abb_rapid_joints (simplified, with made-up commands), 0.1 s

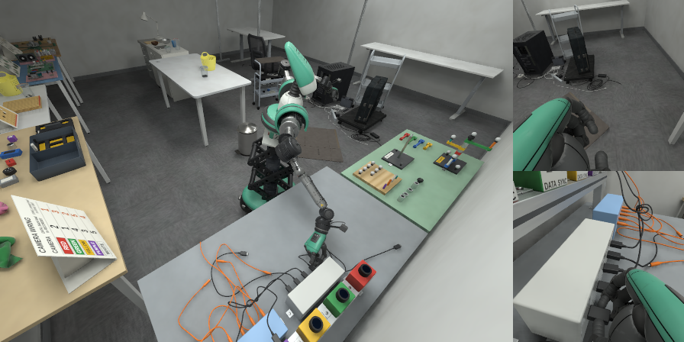R joints 45 101 -80 69 58 -49 146, 230 -865 823, 33 -38 -86, -74 -67 1, 6, tips 15 32 106, 18 61 109, 7 45 63, -10 43 56, -22 42 51. L joints 60 116 -55 131 -121 54 -69, 439 472 990, 44 -20 -87, -42 -91 0, 14, tips 17 -27 107, 17 -68 108, 6 -43 74, -10 -40 66, -21 -39 59. Torso joints 215. Base. Camera -10 -1320 1748, -8 73 -68, 99 14 2
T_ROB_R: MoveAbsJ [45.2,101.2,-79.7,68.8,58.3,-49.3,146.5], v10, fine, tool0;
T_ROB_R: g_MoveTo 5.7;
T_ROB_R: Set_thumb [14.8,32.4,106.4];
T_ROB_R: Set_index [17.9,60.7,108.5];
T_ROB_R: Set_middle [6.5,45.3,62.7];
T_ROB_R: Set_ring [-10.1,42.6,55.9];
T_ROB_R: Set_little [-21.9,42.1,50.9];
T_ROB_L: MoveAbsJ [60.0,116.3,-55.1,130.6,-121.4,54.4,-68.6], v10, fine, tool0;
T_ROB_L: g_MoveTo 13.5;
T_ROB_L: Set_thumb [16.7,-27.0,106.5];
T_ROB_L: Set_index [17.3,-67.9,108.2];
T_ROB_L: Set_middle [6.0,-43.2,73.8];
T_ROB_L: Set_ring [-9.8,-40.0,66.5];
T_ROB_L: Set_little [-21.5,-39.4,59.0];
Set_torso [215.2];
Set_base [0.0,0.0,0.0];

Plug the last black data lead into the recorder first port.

T_ROB_R: MoveAbsJ [44.6,99.6,-78.8,68.5,53.8,-51.9,148.1], v80, fine, tool0;
T_ROB_R: g_MoveTo 3.5;
T_ROB_R: Set_thumb [15.3,31.9,106.4];
T_ROB_R: Set_index [17.9,60.8,108.5];
T_ROB_R: Set_middle [6.6,44.5,63.2];
T_ROB_R: Set_ring [-10.2,42.8,55.7];
T_ROB_R: Set_little [-21.4,41.6,51.3];
T_ROB_L: MoveAbsJ [60.0,116.0,-54.9,130.5,-121.5,54.8,-68.5], v20, fine, tool0;
T_ROB_L: Set_thumb [16.8,-27.1,106.5];
T_ROB_L: Set_index [17.1,-68.1,108.2];
T_ROB_L: Set_middle [6.0,-43.2,74.0];
T_ROB_L: Set_ring [-9.8,-39.9,66.4];
T_ROB_L: Set_little [-21.5,-39.4,58.8];
Set_base [0.1,-0.1,0.0];
